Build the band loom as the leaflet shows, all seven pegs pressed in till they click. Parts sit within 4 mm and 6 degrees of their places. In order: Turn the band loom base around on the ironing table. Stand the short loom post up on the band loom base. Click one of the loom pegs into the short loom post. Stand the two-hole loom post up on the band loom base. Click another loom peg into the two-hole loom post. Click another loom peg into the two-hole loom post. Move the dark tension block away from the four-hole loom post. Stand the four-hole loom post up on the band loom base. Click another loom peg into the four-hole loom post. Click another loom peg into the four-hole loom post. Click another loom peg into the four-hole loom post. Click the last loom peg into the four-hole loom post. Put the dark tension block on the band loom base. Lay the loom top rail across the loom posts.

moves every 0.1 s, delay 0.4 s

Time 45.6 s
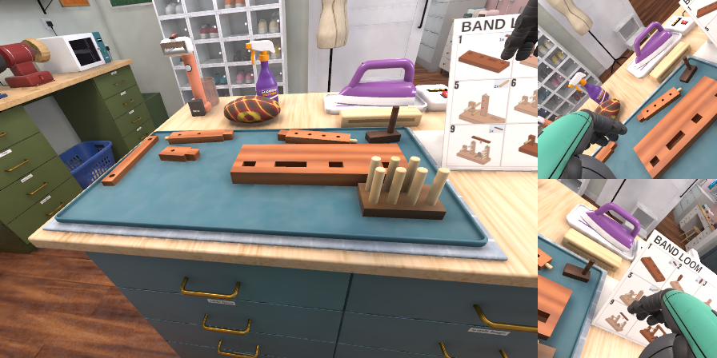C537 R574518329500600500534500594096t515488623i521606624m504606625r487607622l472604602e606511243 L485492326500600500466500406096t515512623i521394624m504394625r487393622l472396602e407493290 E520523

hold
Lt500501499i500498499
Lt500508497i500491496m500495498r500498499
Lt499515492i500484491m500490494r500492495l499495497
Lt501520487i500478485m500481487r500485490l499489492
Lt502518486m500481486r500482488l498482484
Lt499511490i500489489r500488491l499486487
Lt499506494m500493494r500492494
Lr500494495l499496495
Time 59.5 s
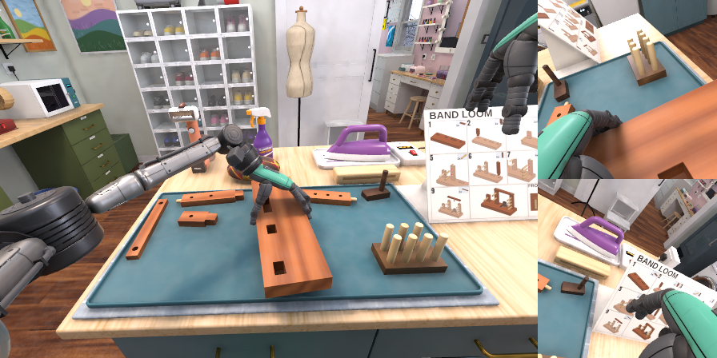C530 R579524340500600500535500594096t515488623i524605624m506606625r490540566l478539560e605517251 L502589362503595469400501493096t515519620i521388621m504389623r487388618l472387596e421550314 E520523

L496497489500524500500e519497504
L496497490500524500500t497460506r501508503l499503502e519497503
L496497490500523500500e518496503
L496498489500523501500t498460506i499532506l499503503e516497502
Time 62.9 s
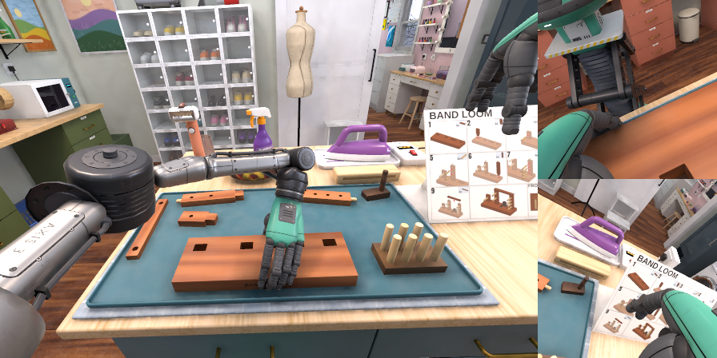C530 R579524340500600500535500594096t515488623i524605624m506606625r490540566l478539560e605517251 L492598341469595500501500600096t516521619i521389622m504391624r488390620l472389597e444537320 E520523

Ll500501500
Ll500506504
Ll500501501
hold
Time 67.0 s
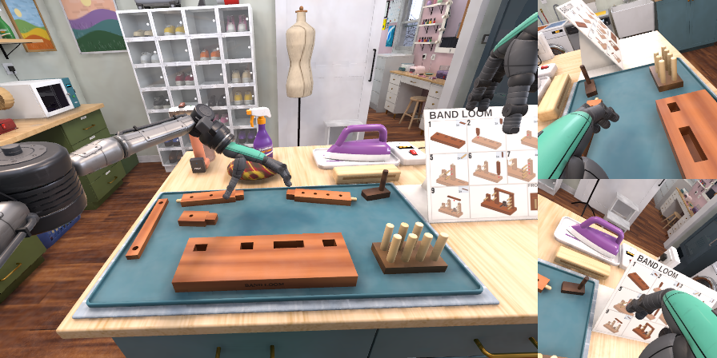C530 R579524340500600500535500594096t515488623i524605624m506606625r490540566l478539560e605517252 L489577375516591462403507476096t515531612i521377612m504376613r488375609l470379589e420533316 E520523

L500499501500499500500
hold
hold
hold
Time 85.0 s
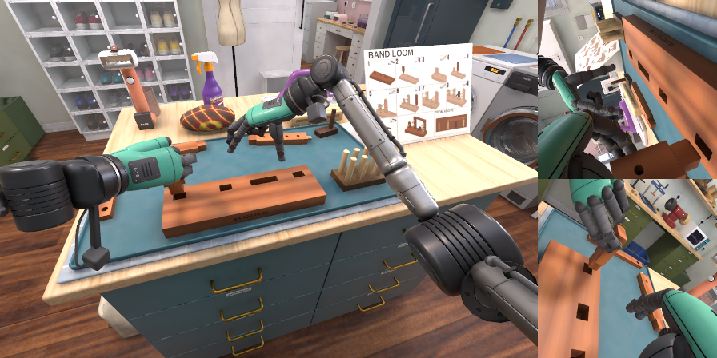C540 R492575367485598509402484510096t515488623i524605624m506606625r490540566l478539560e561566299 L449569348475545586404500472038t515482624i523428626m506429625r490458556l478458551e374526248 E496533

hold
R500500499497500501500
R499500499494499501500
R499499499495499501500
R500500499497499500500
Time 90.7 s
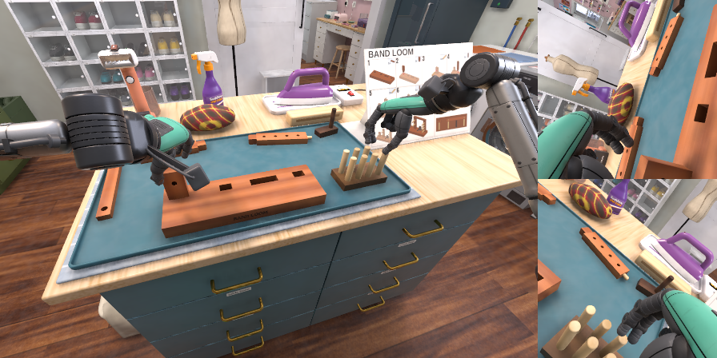C540 R565572374489599501456494590031t515523624i524570626m506569625r490540566l479539560e596568282 L451568346468590529472521406060t515491625i523416625m506416625r490460566l478461560e384521267 E496533

L496497505494484488500
L497497503496488491500
L498498502497492494500e501498501
L499499501498496497500
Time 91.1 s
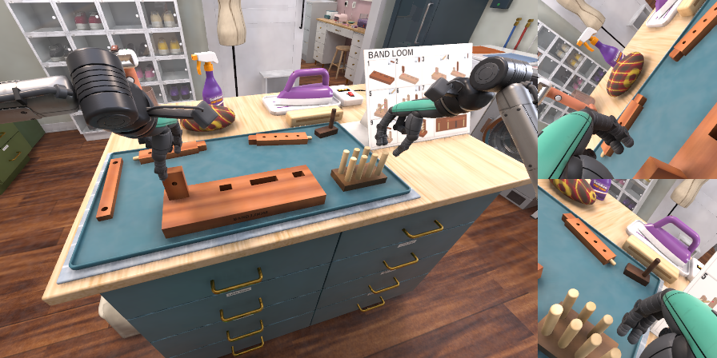C540 R571574374490600500462496592031t515523624i524570626m506569625r490540566l479539560e598568281 L449566348485599509507510401060t515491625i523416625m506416625r490460566l478461560e387521270 E496533

R500500500
hold
hold
R499502499t500503500i500497500m500497500 L500503500t500497500i500503500m500503500
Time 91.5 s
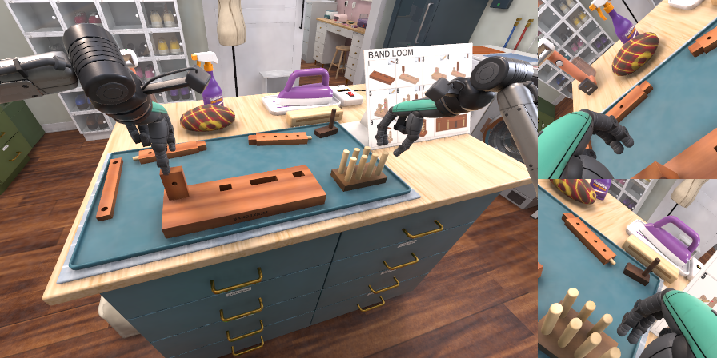C540 R571574374491600500462496592031t515523624i524570626m506569625r490540566l479539560e598568281 L448565350499600500527500404060t515491625i523416625m506416625r490460566l478461560e388521272 E496533

R499505500501500500500t500506500i500495500m500495500 L499507500501500500500t500495500i500505500m500505500
R500509500i500495500 L499512499m500505500
R500511500t500505500i500494500m500495500 L499515499t500496500i500505500m500505500
R499512500500501500500t500504500i500494500m500495500 L500516499500501500500t500496500i500505500m500505500
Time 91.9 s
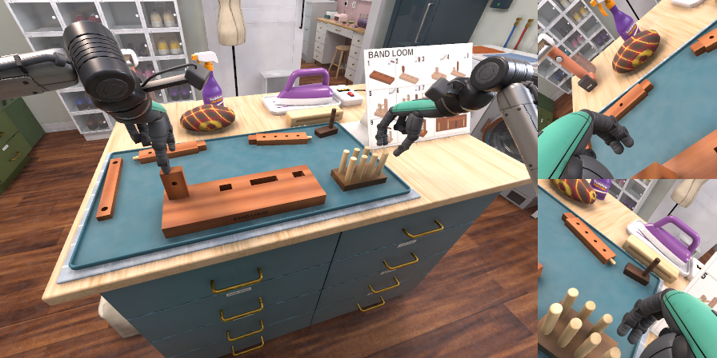C540 R571574374491600500462496592031t515523624i524570626m506569625r490540566l479539560e598568281 L448565350500600499528500404060t515491625i523416625m506416625r490460566l478461560e388520272 E496533

R499511500t500504500i500494500m500495500 L500514500t500496500i500505500m500505500
R499507500t500504500i500494500m500495500 L500509500t500496500i500505500m500505500
R500504499t500504500i500494500m500495500 L500505500t500496500i500505500m500505500
Rt500504500i500494500m500495500 Lt500496500i500505500m500505500
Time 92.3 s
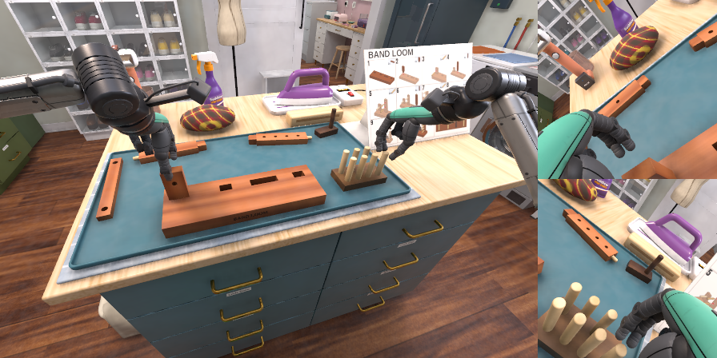C540 R571578374491600501462496593019t515530624i524563626m506564625r490540566l479539560e598570279 L448571350500600500528500404049t515486625i523422625m506422625r490460566l478461560e387522272 E496533

Rt500501499i500498499m500499499 Lt500495500i500505500m500505500
R500500500t500510497i499496498m500496498r500500499l500500499 Lt500495500i500505500m500505500
Rt501519493i498493496m500493496r500500497l501500497 Lt500495500i500505500m500505500
R500498500t502524491i497490496m500490495 Lt500495500i500505500m500505500
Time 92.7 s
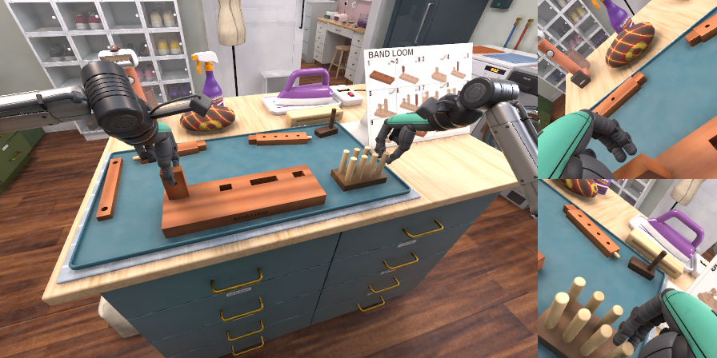C540 R570581374491600501463496593009t515533625i524557626m506558626r490540566l479539560e598571278 L448574350500600500527500404038t515482625i523428625m506428625r490460566l478461560e387524272 E496533

R500495500t502522492r500500497 Lt500495500i500505500m500505500
R500490500501499500500i498489496m499489495r500500497l501500497 Lt500495500i500505500m500505500
R499485500502498499500 Lt500495500i500505500m500505500
R497475500505496497500r500500497 Lt500495500i500505500m500505500
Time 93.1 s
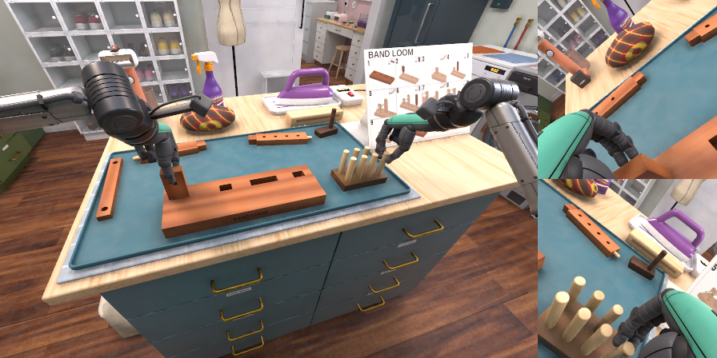C540 R571581374491600501463496593006t515535624i524555625m506558625r490540564l479539558e598571278 L448574350500600500527500404027t515476625i523434625m506434625r490460566l478461560e387524272 E496533

R494467499508494495500m500488494r500500497l500500498 Lt500498499i500501499m500501499
R486463496511490493500 Lt501489497i499504498m500504498r500499499l501499499
R477463493514487491500 Lt502480494i499508497m500507496r500500497l501500497
R466472487516486490500i497491496r500501498l500501498 Lt502476492i498511496m499511495
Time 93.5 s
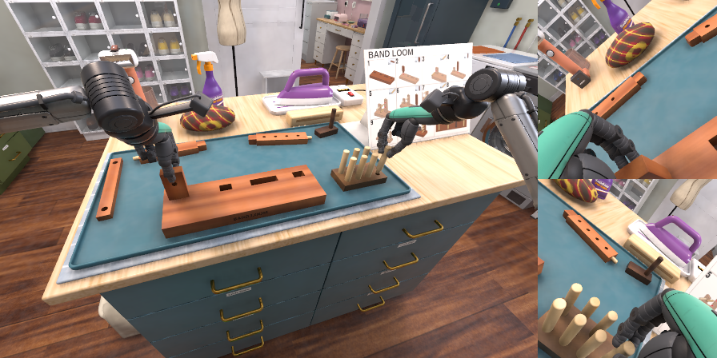C540 R570576374492600503461494592005t515536624i524554625m506558625r490540561l479539555e598570279 L448574350500600500527500404017t515472625i523439626m506439626r490460566l478461560e387524272 E496533

R457482482517487490500 Li498512496r500500497l501500497
R451494478515487491500 Li498513496m499512495r500500497l501499497
R448502475514488492500r499501499l500501499
R446509475513488493500 Lr500500497l500500498
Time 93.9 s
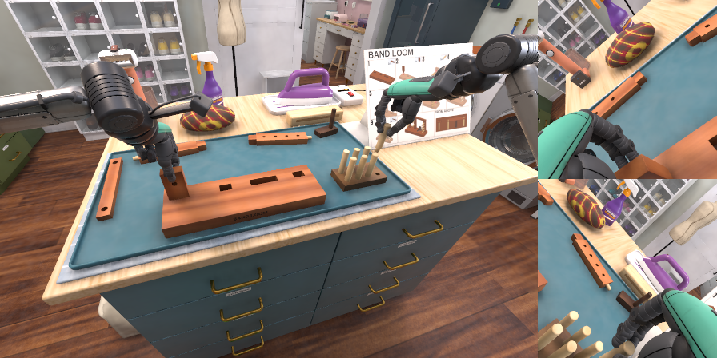C540 R563560373501598521445483582005t515536624i525554625m507558625r490540559l479539553e598567281 L448574350500600500527500404015t515470624i524440625m507440625r490460564l479461558e387524272 E496533

R446513475513488492500t502517493i498492497m498489495r499501499 Lt502477492r500499497l500500498
R448515475514488492500t502515494i498493497m499490495r500501499l500501500
R449515475515487491500t502514495i498494498m499491496r500502499 Lr500499497l500499498
R451514477516486490500
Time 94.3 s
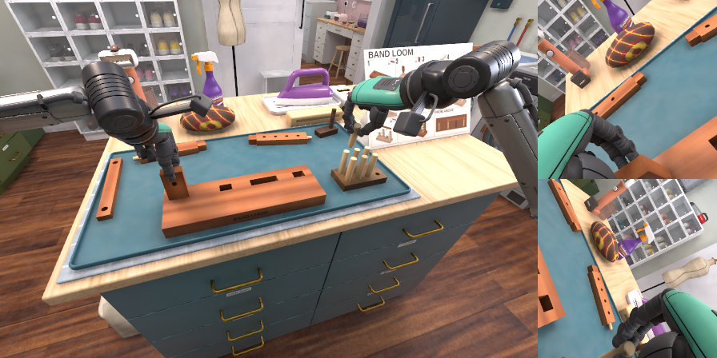C540 R541558364508589544428475565005t515536624i524554625m507558625r490541557l479541551e598571278 L448574350500600500527500404014t515470624i524440626m506440625r490460561l479460555e387524272 E496533

R453513478517485490500
R454512479518484490500 Lr500499499l500499499
R455512479519484489500t501515495i498492497
R454513478518485489500t501517494i498491497m500490495
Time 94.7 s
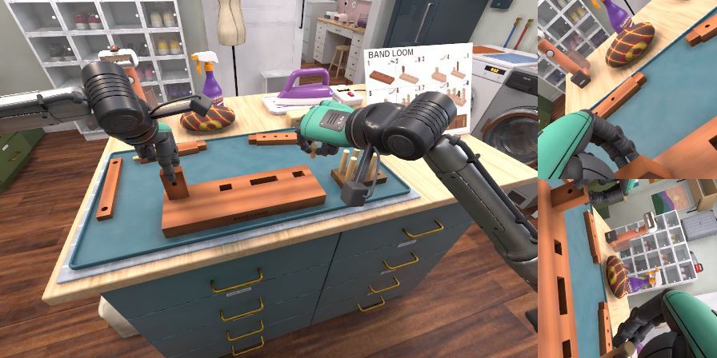C540 R518564354509576564414474544005t516536624i524555625m506558625r490543556l478542551e595577275 L448574350500600500527500404014t515470624i524440626m506440625r490459558l479460553e387524272 E496533

R453515477517485489500t502520493i498490496m500489495 Lr500499499l500499499
R451517477517485490500t502521492m499488494
R450518478517485490500
R451517479517485490500
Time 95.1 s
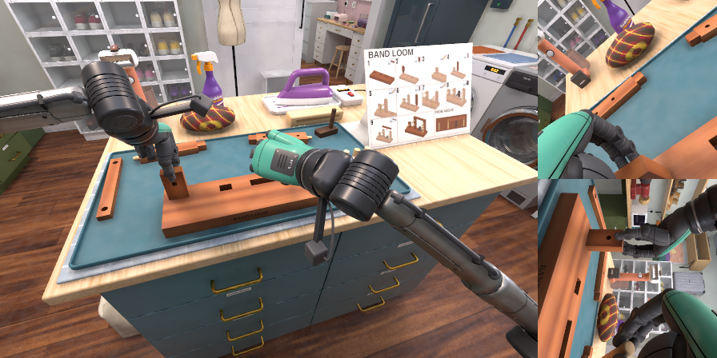C540 R498569345503554584403481515005t516536624i524555625m506557625r490543556l478542551e590582274 L448574350500600500527500404014t515470624i524440626m506440625r490458557l478459551e387524272 E496533

R452516481516486490500
R457515484515487491500
R464512488513488492500
R475508492510490494500
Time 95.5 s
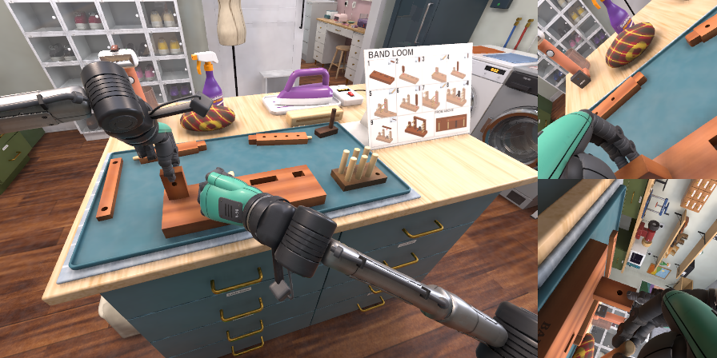C540 R476576336489531594401496490004t516537624i524554625m505557625r490543556l478542551e582587274 L448574350500600500527500404014t515470624i524440626m506440625r490458556l478458551e387524272 E496533

R484505495507493496500t500519492i497490496
R492502498
R497500499501499499500
hold
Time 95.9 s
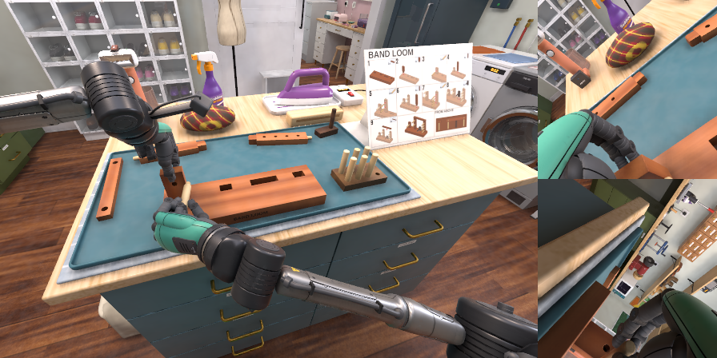C540 R458581329475513596405513473003t517537624i524554625m505557625r490543556l478542551e573589277 L448574350500600500527500404014t515470624i524440626m506440625r490458556l478458551e387524272 E496533

hold
hold
R501502501502497501500
R501504502504495501500
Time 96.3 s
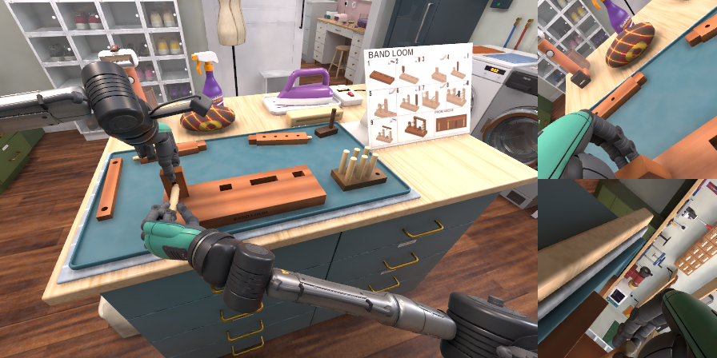C540 R454582328471509595406518469003t516537624i524554625m505557625r490543556l478542551e571588279 L448574350500600500527500404014t515470624i524440626m506440625r490458556l478458551e387524272 E496533

R501504502504495501500
R500502501503497501500
R500501502502498500500
R499500503t499518493
R499499504500500500500
